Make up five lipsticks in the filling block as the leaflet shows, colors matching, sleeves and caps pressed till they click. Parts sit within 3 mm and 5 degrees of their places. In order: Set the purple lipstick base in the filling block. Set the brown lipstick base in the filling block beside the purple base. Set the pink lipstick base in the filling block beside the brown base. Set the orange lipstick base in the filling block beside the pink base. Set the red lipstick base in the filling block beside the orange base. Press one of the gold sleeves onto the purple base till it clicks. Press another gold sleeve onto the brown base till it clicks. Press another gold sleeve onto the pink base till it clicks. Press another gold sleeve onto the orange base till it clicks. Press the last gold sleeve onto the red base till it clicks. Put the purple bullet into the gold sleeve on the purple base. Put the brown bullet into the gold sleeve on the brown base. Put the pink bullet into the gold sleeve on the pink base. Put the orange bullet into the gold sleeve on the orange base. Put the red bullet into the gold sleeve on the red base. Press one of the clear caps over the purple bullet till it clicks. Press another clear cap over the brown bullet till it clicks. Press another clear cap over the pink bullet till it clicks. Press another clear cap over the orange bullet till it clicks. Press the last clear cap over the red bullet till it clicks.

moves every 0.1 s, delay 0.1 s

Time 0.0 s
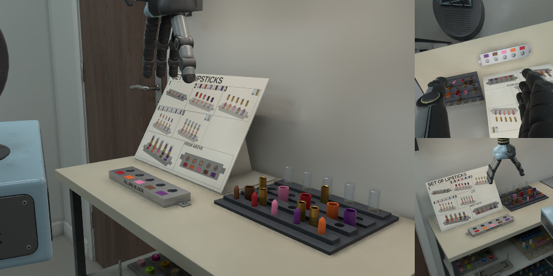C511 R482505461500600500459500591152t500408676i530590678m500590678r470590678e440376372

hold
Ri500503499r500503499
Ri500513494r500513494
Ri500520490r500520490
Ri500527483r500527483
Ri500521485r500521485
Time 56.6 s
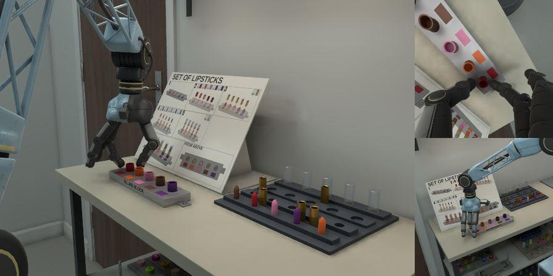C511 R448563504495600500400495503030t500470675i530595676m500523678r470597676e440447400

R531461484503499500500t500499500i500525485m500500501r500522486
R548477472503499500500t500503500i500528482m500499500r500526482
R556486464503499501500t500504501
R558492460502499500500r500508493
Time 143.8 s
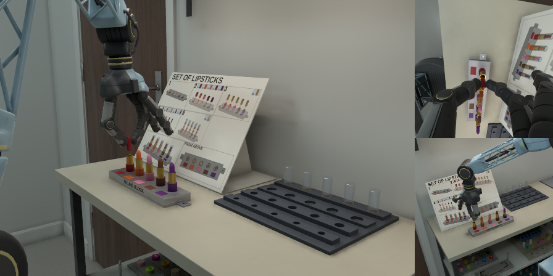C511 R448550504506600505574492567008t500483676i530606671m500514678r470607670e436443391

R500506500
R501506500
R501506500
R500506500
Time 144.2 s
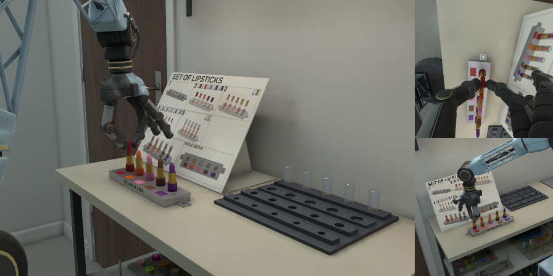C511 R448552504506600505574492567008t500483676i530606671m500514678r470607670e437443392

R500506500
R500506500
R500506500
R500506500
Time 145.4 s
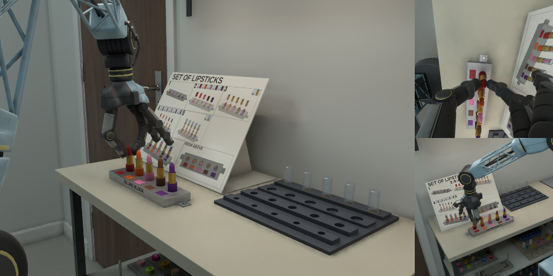C511 R448557504506600505574492567011t500481676i530606671m500515678r470607670e437444394

Rt500495500i500502499m500506500r500502499
Ri500510493r500510493
Rt500498500i500514490r500511492
R504494496500496500500t500499500i500513490r500511491
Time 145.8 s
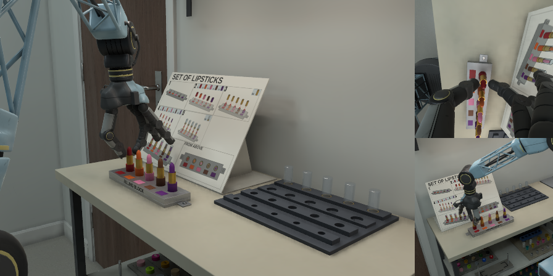C511 R448557504506600505574492567020t500477676i530611667m500520678r470613667e437444394

R512480487499486499500t500496500i500509493m500504500r500510492
R522468476499479499500t500495500i500506496m500505500
R531468466499476499500t500496500r500507493
R538477459499477499500i500502499r500504496
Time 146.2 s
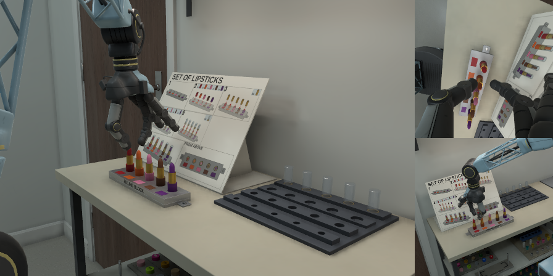C511 R454549498506600506559492580028t500474676i530624658m500524678r470621660e437442388

R543484455498478498500r500504496
R545487453498479498500
R547490452498480498500
R548492451499481499500i500502498
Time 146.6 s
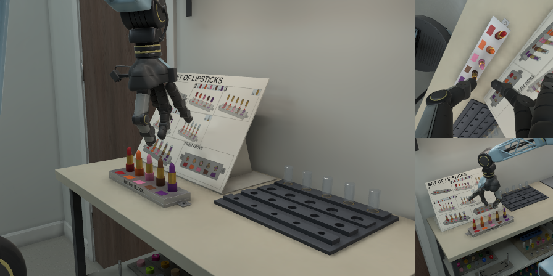C511 R471542480506600506532492594030t500472676i530623658m500526678r470621660e434438373

R549493452499481498500
R550494453499481498500r500505496
R550496455499481498500
R552497456499481498500r500503497
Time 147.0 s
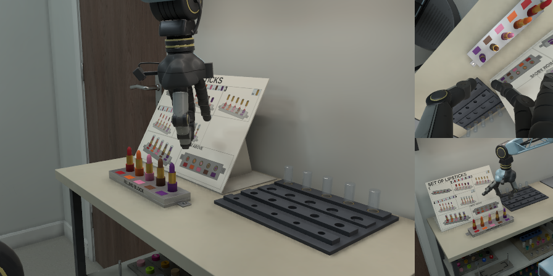C511 R489540464507599507509492599030t500472676i530623659m500526678r470622659e431437363

R554498458499481498500
R556499460499481498500
R558500464500479498500
R560501468500478497500
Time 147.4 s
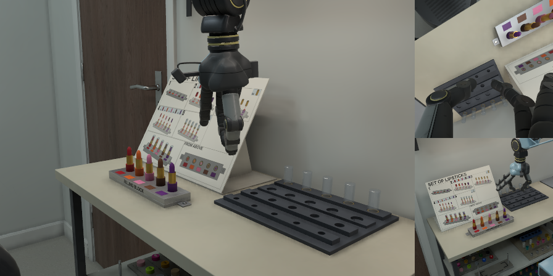C511 R514539446506599509479492597030t500472676i530623659m500526678r470625656e432437360

R563502475500476497500
R565506485500474497500
R566508499501472497500
R563511513501472497500
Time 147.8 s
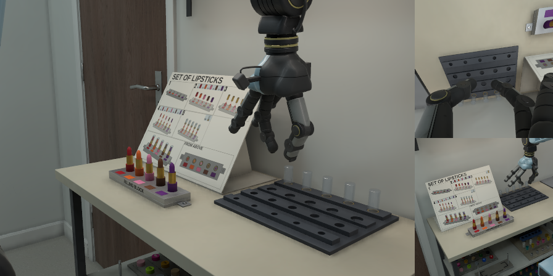C511 R539540438506599512447493584030t500472676i530623659m500526678r470625656e442438365

R556514529502472497500
R547517540502473497500
R536519546502475497500
R526521543502478498500
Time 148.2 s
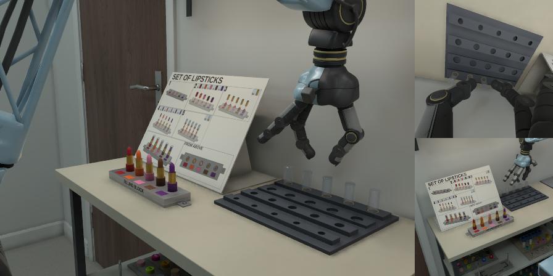C511 R560546450503599516419493558030t500472676i530623659m500526678r470625656e462445378

R515523533502482498500
R508520521502487498500
R502514510501493498500
R500507504501497499500
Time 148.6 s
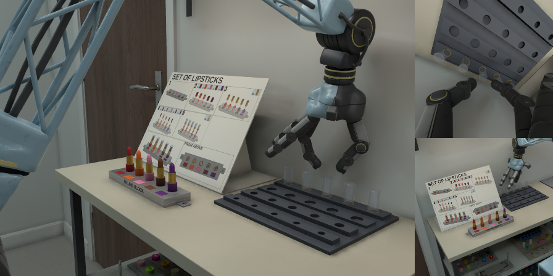C511 R566554462501598518408494538030t500472676i530623659m500526678r470625656e475452385

hold
hold
hold
R500500500
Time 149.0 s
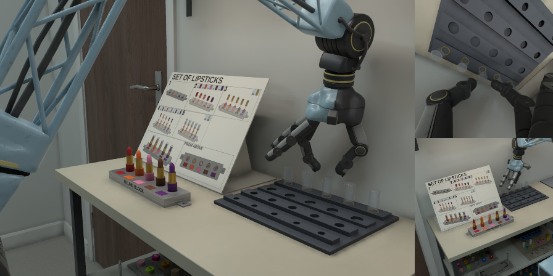C511 R566555462501598518407494537030t500472676i530623659m500526678r470625656e476452386

hold
hold
R500507499
R500515498
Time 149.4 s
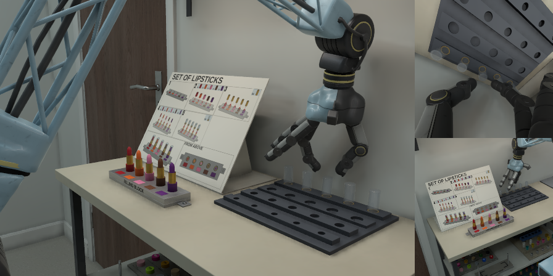C511 R566555462501598518407494537030t500472676i530623659m500526678r470625656e476452386

R500519498
R500516499t500502500i500502498m500498500
R500511500t500505500m500494500
R500507500
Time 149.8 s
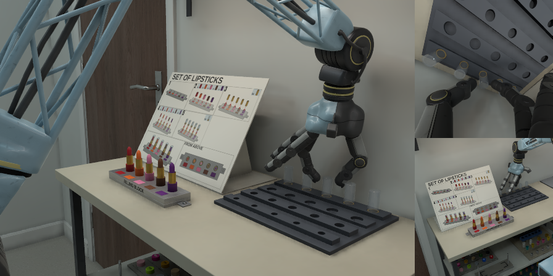C511 R566562462501598518407494537029t500473676i530623659m500525678r470625656e478453386

Rt500505500m500494500
Rt500505500m500494500
Rt500501500m500499500
Rt500512495i500500499m500480491r500496503
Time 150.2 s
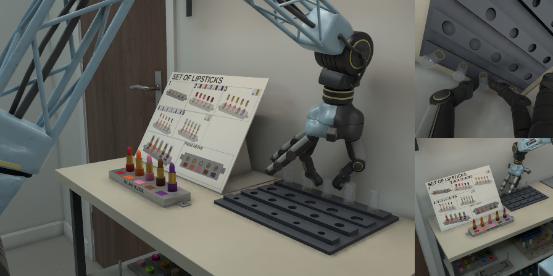C511 R566563462501598518407494537019t500478676i530622659m500520679r470625656e478453387

Rt500525488i500497502m500462479r500493506
Rt500534482i500494505m500451468r500493506
Ri500494505r500492506
R500493500i500495503r500492506
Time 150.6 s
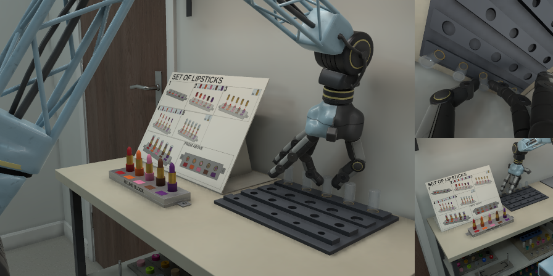C511 R566563462501598518407494537014t500480675i530614666m500517677r470618662e478453387

R500481500i500496503r500492506
R493469497i500496502r500492505
R481463493i500494503r500492505
R465464489500499500500i500496502r500492505
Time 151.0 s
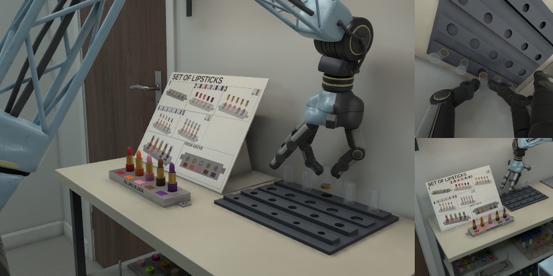C511 R564555461501598518407494537014t500480675i530608670m500518677r470608669e476452385

R452470487i500493504r500492505
R442479486500499501500i500492504r500492504
R437484488500498501500
R435487492
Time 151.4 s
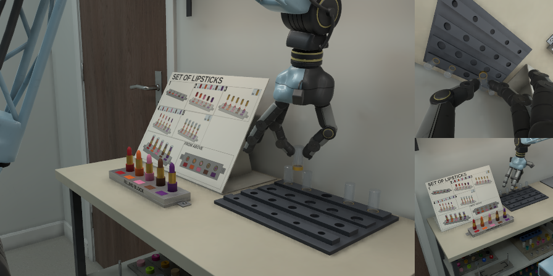C511 R545544455501598519407494536014t500480675i530600674m500518677r470599675e460444376

R434490497i500496502r500497501
R433493502499499501500
R433495507499498501500
R434496511
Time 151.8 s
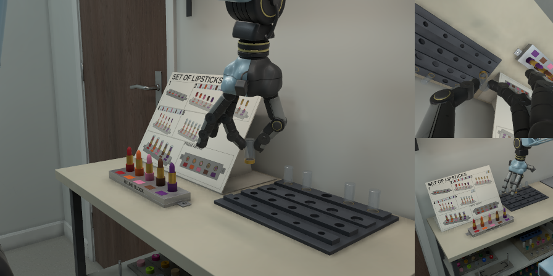C511 R519541454501598519406494534014t500480675i530595676m500518677r470595676e441438366

R436498515
R440499518500498501500
R444501521
R453502520500498501500
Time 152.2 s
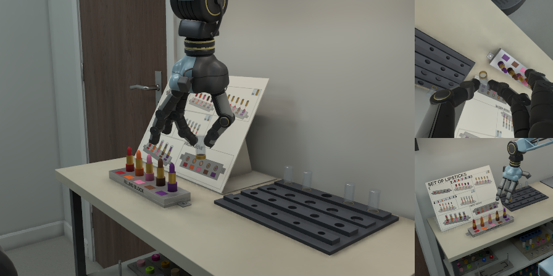C511 R494540459501598519405494532014t500480675i530595676m500518677r470595676e429437359

R463504517
R476505512
R489506506
R497504502
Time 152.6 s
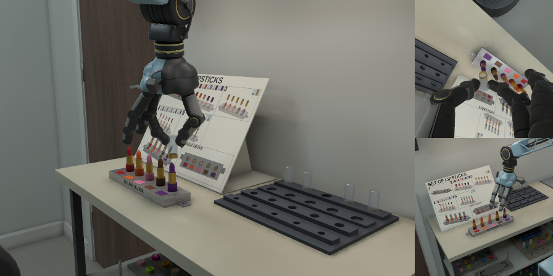C511 R480541465500598518405494531014t500480675i530595676m500518677r470595676e426437357

hold
R500500499
hold
hold
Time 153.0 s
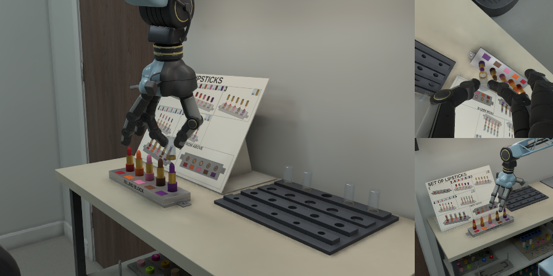C511 R480542465499598519405494531014t500480675i530595676m500518677r470595676e426437358

hold
R501505500
R501511500
R501515501
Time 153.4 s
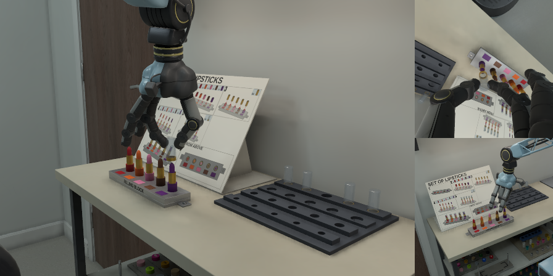C511 R480544465499598519405494531014t500480675i530595676m500518677r470595676e426437358

R500514500
R500513500
R500512499
R500513500
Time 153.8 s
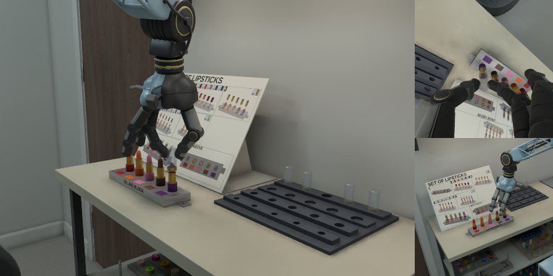C511 R480549465499598518405494531014t500480675i530595676m500518677r470595676e428437360

R500515500
R500516500
R500515500
R500512500
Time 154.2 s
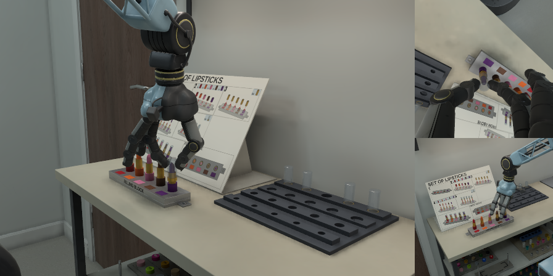C511 R480555465499598518405494531014t500480675i530595676m500518677r470595676e430437362

R500510500
hold
R499509499
hold
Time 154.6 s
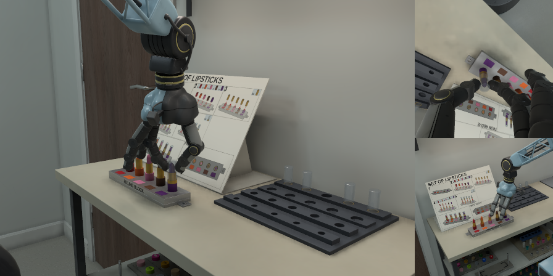C511 R480556465500598519405494531014t500481674i530595676m500518677r470595676e431437362

R499508499
hold
R499505499t500516493m500473488
R499501499t500500499m500499500
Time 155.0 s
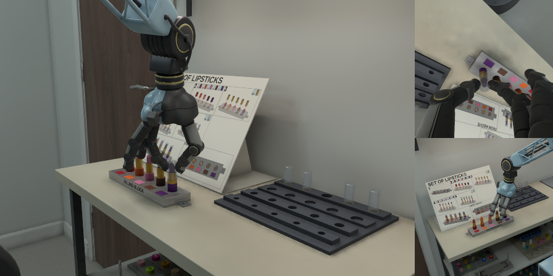C511 R480556465500598519405494531014t500481674i530595676m500518677r470595676e430437362

R499498500t500499500m500499500
Rm500499500
R500499500t500500499m500499500
Rt500500499m500500499
